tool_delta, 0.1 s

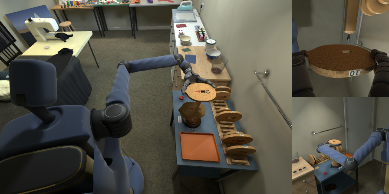R 323 697 616, 14 1 -99, 99 -1 14, 152, tips 0 -106 168, 15 99 172, -15 106 168. Base. Camera 1060, -4 77 64, 100 5 0

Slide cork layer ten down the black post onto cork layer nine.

R501501500501500500500t500519508i500496502m500476510 B500500500
